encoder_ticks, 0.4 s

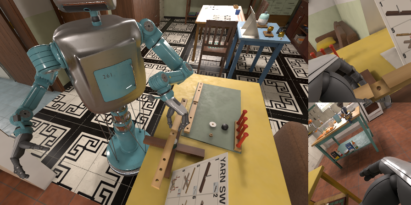R joints -52 6 47 130 76 -29 52, 243 -455 108, 83 44 -35, 35 -89 -30, 96, tips 15 -12 123, 21 106 124, 4 106 125. L joints 46 27 -58 122 10 -103 102, 473 98 129, 21 -30 -93, -82 -57 0, 24, tips 15 -26 124, 22 -65 126, 4 -66 125. Torso joints 362. Base. Camera 759 -207 678, -60 41 -69, 59 81 -4
1451,2111,2588,3523,2914,1713,2639,96,15,-12,123,21,106,124,4,106,125,2570,2351,1384,3432,2165,873,3213,24,15,-26,124,22,-65,126,4,-66,125,362,0,0,2048

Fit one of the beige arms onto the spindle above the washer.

1451,2111,2588,3523,2914,1714,2638,96,15,-12,123,21,106,124,4,106,125,2570,2335,1380,3418,2146,847,3230,9,19,-54,114,20,-44,119,4,-59,122,362,0,0,2048
